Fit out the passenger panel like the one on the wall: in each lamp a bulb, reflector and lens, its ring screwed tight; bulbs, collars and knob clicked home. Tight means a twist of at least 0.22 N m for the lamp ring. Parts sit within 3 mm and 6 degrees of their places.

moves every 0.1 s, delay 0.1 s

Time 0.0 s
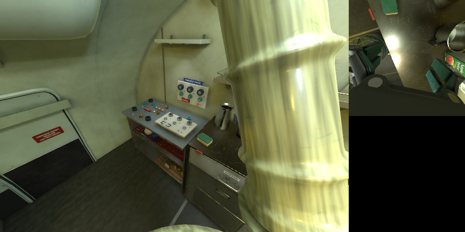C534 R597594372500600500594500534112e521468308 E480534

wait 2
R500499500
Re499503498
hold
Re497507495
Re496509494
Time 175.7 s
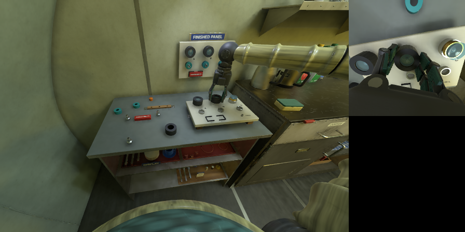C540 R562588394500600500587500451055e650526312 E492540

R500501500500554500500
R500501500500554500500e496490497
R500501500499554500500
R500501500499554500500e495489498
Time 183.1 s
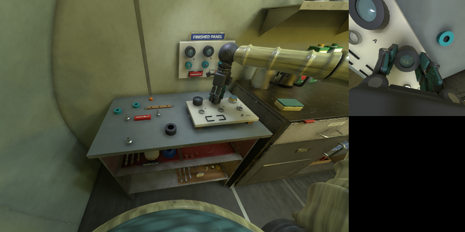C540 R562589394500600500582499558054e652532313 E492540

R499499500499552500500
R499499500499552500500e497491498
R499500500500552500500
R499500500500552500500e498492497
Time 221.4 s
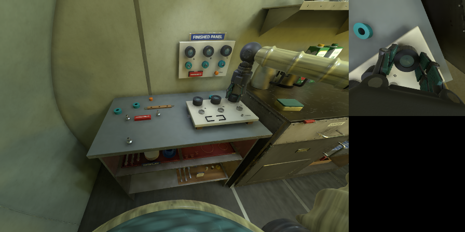C540 R589588398500600500568500427054e662540302 E492540

R499500500500552500500
R499500500500553500500e500496498
R499500500500553500500
R499500500500545500500
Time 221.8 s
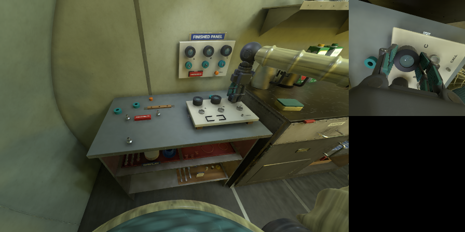C540 R589588398500600500497500400054e662538302 E492540

R499500500500534500511e500498499
R499500500500521500500
R499500500500509500500
hold
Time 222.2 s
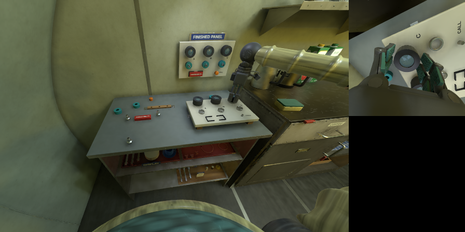C540 R589589398500600500447500415065e662537302 E492540

hold
R500499499500491500500
R500500499500480500500
R500500500500467500500
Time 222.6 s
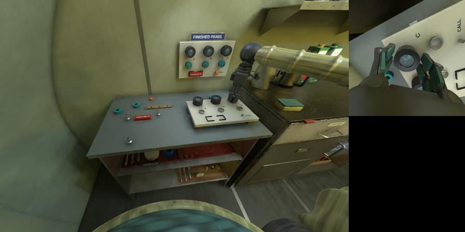C540 R589588397500600500450500414065e662537302 E492540

R499499500500455500500e501506502
R499499500500449500500
R500500500500447500500e502507501
R500500500500447500500
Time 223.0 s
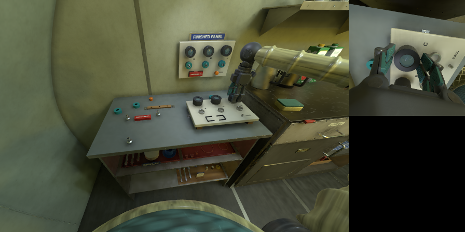C540 R589589398500600500518500402065e662540302 E492540

R499500499500447500500
R499499499500447500500e501505501
R499499499500447500500
R500500500500448500500e501507502
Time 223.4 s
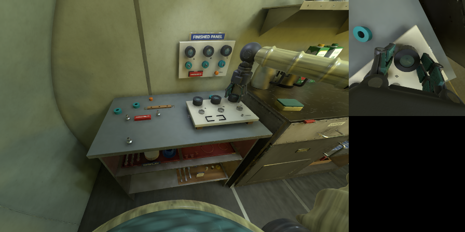C540 R589588397500600500577500436065e662541303 E492540

R500499500500448501500
R500500500500447500500
R499500500501447500500e501505501
R499499500500447500500
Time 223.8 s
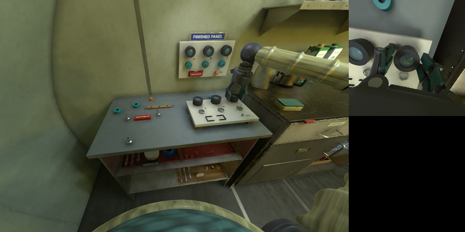C540 R589588397500600499600500509065e663543303 E492540

R500499499500447500500
R499499500500447500500e501506502
R499500500500447500500
R499501500500448500500
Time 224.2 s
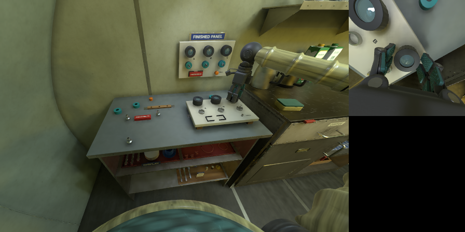C540 R589588397500600499563500577065e663545304 E492540

R499500499500448500500
R499499499501447500500e501504500
R499499500501447500500
R500500500500447500500e501506501
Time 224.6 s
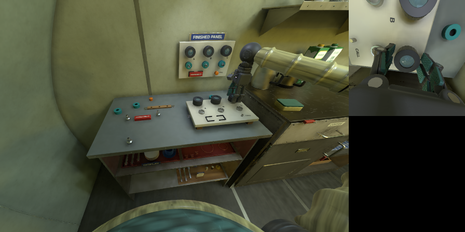C540 R589589397500600500480500598065e663547304 E492540

R500499500500447500500
R500500500500448500500
R499499500500448501500e501503500
R499499499500447500500
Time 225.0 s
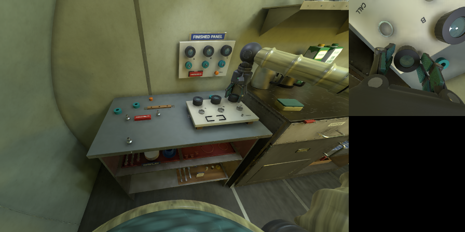C540 R589589398500600500417500555065e663548304 E492540

R500499499500447500500e501506501
R499500500500447500500
R499500500500452500500
R499499500500462500500
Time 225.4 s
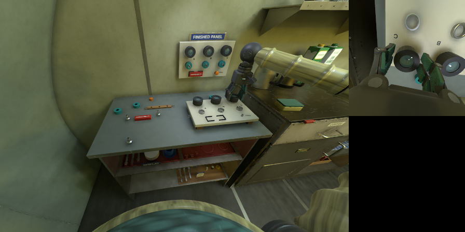C540 R589589398500600500402500480065e663550305 E492540

R500499499500475500500
R500500500500488500500
hold
hold
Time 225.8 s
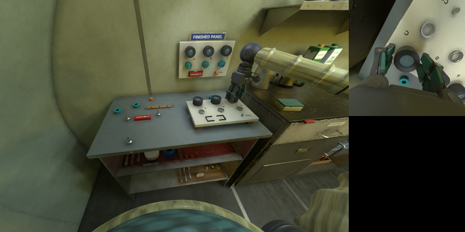C540 R589589398500600500413500451065e664550305 E492540

R499499499500500500485
hold
hold
hold
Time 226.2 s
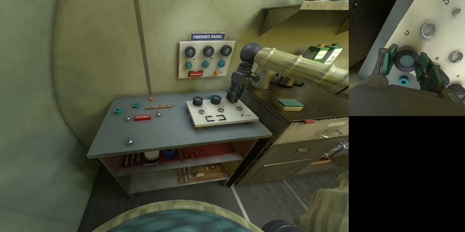C540 R589589397500600500413500451055e664550305 E492540

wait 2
R499500500500512500500e501503500
R499500500500525500500
R499500500500538500500
R499500499500548500500e500498499
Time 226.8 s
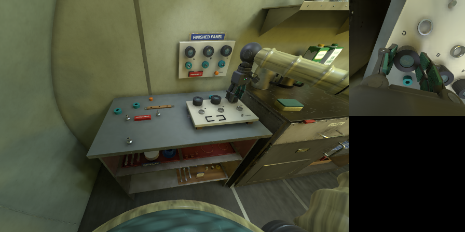C540 R589589398500600500406500467055e664550305 E492540

R499500499500552500500
R499500500500552500500
R499500500500553500500e499498500
R499500500500553500500
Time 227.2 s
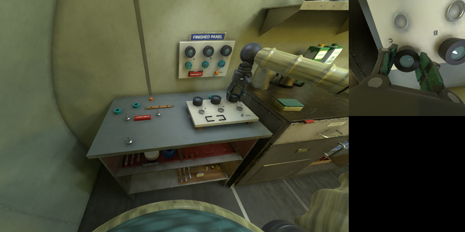C540 R589589398500600500408500539055e664548304 E492540

R499500500499553500500
R499500500499553500500e499498501
R499500500499553500500
R499500499499553499500
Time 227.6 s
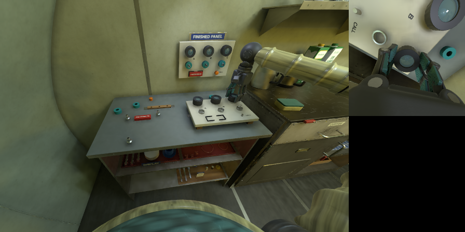C540 R589589398500600500473500596055e663547304 E492540

R499500499499553499500
R499500500499553500500e499498501
R499500500499553500500
R499500500499553500500
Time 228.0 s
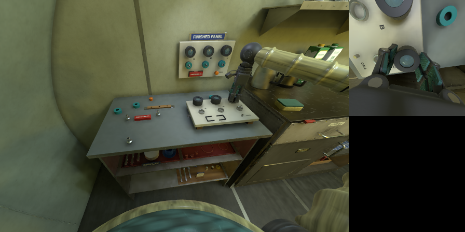C540 R589589398500600500549500587055e663545304 E492540

R499500500499553500500e499497500
R499500500499552500500
R499500500499552500500
R499500500499553500500e500497499
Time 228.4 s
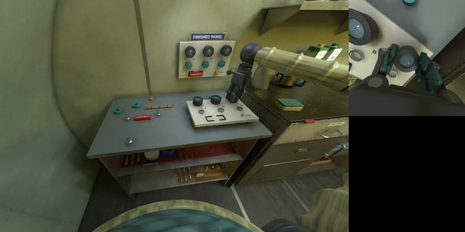C540 R589589398500600500593500536055e663544303 E492540

R499500499500553500500
R499500499500553500500
R499500499500553500500e500496498
R499500500500553500500
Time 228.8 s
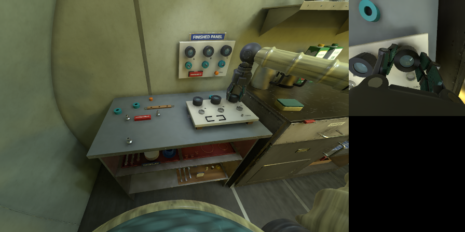C540 R589589397500600500591500459055e663542303 E492540

R499500500500553500500e499497499
R499500500500553500500
R499500500500553500500
R499500500500553500500e500497499
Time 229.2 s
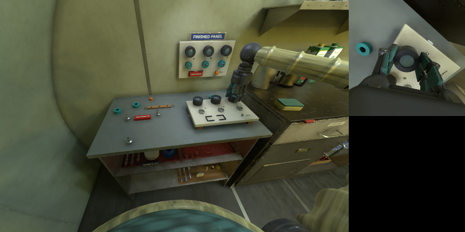C540 R589589398500600500526500403055e662539302 E492540

R499500500500552500500
R499500500500545500500
R499500500500535500510
R499499500500522500500
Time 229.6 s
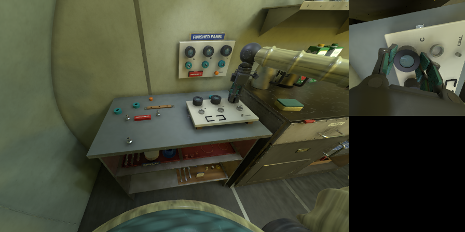C540 R589589398500600500457500410055e662537302 E492540

hold
hold
hold
R499500499500492500500e501505501
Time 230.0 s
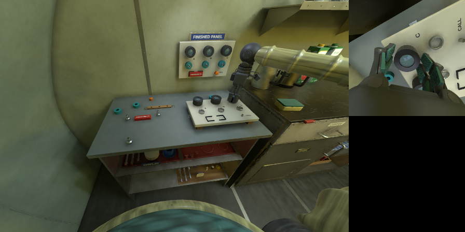C540 R589589398500600500445500416065e662537301 E492540

R499500499500480500500
R500500500500466500500
R500499500500455500500e501505502
R499499500500449500500
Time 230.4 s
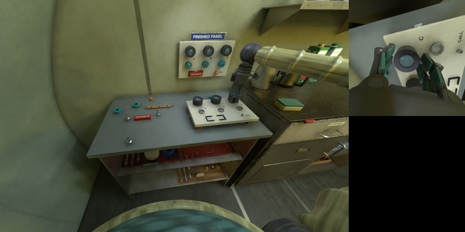C540 R589589397500600500471500404065e662538302 E492540

R499500500500447500500
R499500500500447500500e502507501
R499499499500448500500
R500500499500448500500
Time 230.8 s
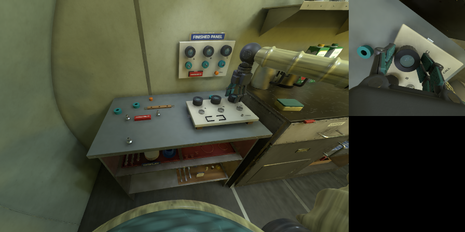C540 R589589398500600500555500416065e663541303 E492540

R500500500500447500500e501506501
R500499500500447500500
R500500500500447500500
R499499499500447500500e501504501
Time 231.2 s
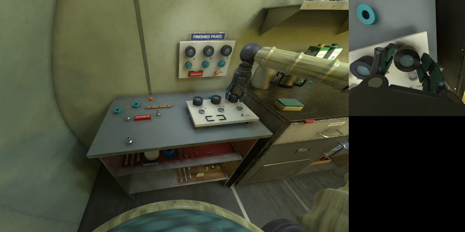C540 R589589397500600500595500470065e663542303 E492540

R499499499500447500500
R499500500500448500500
R499500500500448500500e501505501
R499499500500447500500
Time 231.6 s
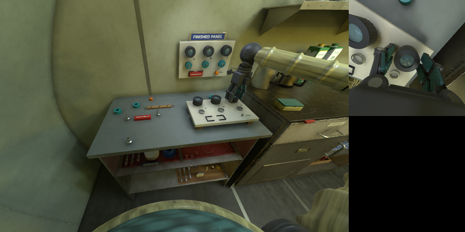C540 R589589397500600499584500555065e663544304 E492540

R500500500500447501500
R499499500500447501500e501505501
R499499499501447500500
R499500500501447500500
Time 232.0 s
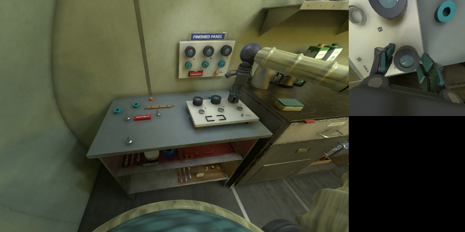C540 R589589398500600499520501598065e663546304 E492540

R500500500500447500500e501505501
R500499500500448500500
R500500500500448500500
R499499499500447500500e501506501
